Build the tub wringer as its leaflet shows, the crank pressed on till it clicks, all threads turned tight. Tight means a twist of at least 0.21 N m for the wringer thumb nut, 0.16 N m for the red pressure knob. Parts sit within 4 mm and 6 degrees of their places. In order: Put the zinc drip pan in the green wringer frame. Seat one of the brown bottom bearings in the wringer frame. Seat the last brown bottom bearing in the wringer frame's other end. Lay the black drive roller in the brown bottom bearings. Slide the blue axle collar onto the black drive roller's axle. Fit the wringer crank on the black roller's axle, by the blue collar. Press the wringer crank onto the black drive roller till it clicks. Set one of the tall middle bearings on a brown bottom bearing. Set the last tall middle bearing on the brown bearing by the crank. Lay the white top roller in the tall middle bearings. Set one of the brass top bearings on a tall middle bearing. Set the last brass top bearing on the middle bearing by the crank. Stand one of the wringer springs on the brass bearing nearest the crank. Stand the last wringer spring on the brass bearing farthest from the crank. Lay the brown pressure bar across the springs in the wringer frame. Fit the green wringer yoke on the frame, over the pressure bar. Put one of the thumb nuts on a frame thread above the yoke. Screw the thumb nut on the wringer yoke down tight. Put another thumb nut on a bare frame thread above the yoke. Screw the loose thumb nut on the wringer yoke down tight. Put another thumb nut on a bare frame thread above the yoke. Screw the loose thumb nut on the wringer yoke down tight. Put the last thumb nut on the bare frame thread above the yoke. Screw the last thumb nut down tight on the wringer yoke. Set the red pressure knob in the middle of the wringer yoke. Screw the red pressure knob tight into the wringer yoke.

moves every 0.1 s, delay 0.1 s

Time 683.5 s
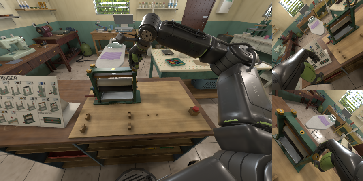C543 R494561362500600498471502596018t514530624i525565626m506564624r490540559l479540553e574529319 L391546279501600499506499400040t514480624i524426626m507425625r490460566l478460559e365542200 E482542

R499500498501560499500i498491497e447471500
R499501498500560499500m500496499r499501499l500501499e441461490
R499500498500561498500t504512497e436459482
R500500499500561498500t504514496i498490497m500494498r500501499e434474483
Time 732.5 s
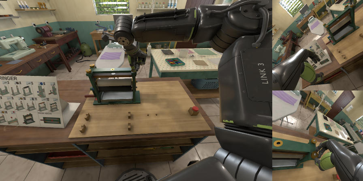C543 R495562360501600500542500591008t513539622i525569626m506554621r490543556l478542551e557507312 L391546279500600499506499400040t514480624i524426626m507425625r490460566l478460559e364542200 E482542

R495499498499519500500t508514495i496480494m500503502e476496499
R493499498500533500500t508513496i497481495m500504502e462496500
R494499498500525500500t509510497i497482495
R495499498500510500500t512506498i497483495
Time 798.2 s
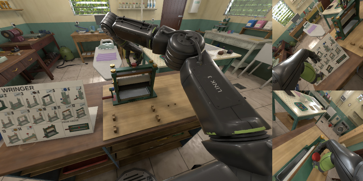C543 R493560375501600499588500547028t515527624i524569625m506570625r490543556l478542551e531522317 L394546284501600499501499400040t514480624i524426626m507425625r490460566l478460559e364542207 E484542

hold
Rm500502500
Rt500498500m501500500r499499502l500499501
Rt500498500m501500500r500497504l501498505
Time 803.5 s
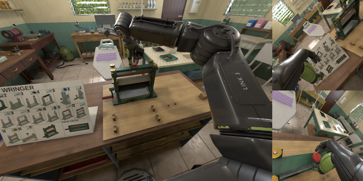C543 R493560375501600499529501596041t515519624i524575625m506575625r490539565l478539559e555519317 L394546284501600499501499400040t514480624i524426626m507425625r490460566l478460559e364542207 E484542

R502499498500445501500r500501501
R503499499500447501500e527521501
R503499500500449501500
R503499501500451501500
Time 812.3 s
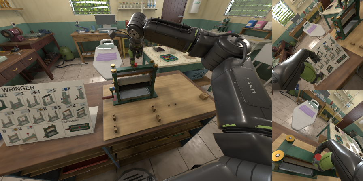C543 R493560374500600499495501600019t520533623i524563624m508572625r490543556l478542551e565524318 L395546284501600499501499400040t514480624i524426626m507425625r490460566l478460559e365542207 E484542

Rt499497500i500506500m500506500
Rt495489501i499506500m499505500r500499504l501498504
Rt492488501i499506500m499499499l500499503
Rt492488500m499496499r500499507l501498506
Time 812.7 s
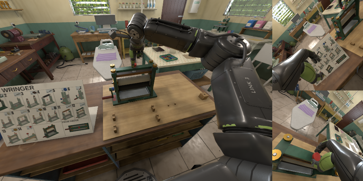C543 R493561374500600499496501600032t521527623i525571625m507579626r490541557l478541552e564525318 L394546284500600499501499400040t514480624i524426626m507425625r490460566l478460559e364542207 E484542

Rt496495500i500501500l500500503
Rt500499500r500500504l500500503
Rt501502501l500500502
Rr500500502
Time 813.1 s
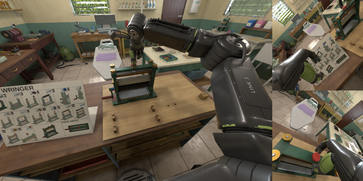C543 R493561375501600499497501600042t514518624i524575625m506575625r490540564l478540557e564525318 L394546284501600499501499400040t514480624i524426626m507425625r490460566l478460559e364542207 E484542

hold
Rl500500501
hold
hold
hold
R502499499
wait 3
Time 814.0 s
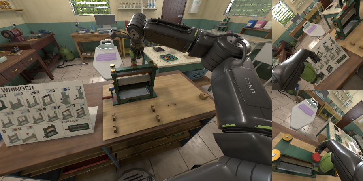C543 R494561375501600499497501600040t515520625i524575625m506575625r490540566l478540559e564525318 L394546284501600499501499400040t514480624i524426626m507425625r490460566l478460559e364542207 E484542

R502489498t500496500i500504500m500504500
R504479496
R513476489500498500500m500503500
R525479481500495500500
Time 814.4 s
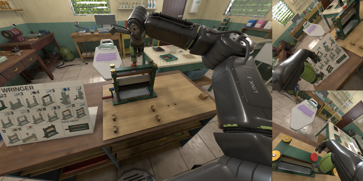C543 R495555373501600499497501600046t515516625i524578625m506578625r490540566l478540559e564523317 L394546284501600499501499400040t514480624i524426626m507425625r490460566l478460559e364542207 E484542

R535486474500492500500e540498486
R540492470500491500500e546502483
R541495469500491500500e546507481
R538495470500491500500e542509480
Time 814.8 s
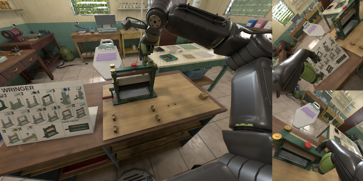C543 R509551362500600500485501599048t515516625i524578625m506579625r490540566l478540559e579522312 L394546284501600499501499400040t514480624i524426626m507425625r490460566l478460559e364542207 E484542

R531496475499492500500
R522497482499494500500
R512499490
hold
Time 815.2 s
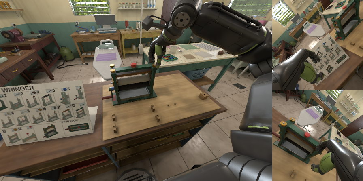C543 R520549353500600500475500597048t515516625i524578625m506579625r490540566l478540559e593526304 L394546284501600499501499400040t514480624i524426626m507425625r490460566l478460559e363542207 E484542

hold
hold
hold
hold
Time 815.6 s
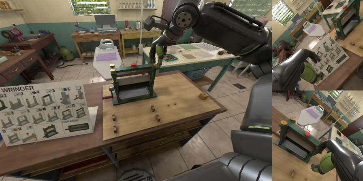C543 R521549353500600499475501597048t515516625i524578625m506579625r490540566l478540559e595526304 L394546284501600499501499400040t514480624i524426626m507425625r490460566l478460559e364542207 E484542

hold
hold
hold
hold
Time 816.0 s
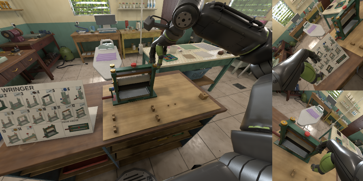C543 R521549353500600499475501597048t515516625i524578625m506579625r490540566l478540559e595526304 L394546284501600499501499400040t514480624i524426626m507425625r490460566l478460559e364542207 E484542

hold
hold
hold
hold
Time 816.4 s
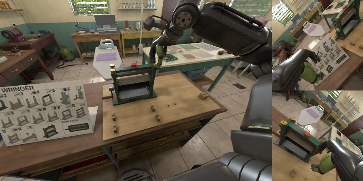C543 R521549353500600499475501597048t515516625i524578625m506579625r490540566l478540559e595526304 L394546284501600499501499400040t514480624i524426626m507425625r490460566l478460559e364542207 E484542

done
